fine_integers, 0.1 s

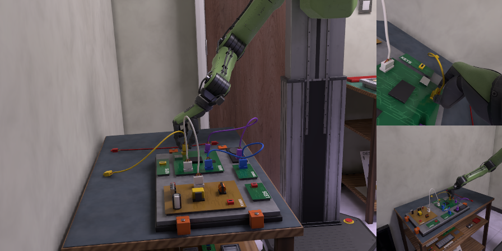R 388 -593 844, 7 -7 -100, 5 -100 7, 5, tips 15 33 123, 16 60 125, 7 45 63, -10 44 56. Base. Camera 1671 -613 1271, -96 3 -27, 4 100 -5
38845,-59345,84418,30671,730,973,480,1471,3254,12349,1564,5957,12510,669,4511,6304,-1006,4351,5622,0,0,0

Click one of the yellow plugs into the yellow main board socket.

38649,-59463,84103,30710,737,961,0,1846,6550,10779,2348,2470,10529,666,4515,6323,-1005,4360,5624,1,-1,0
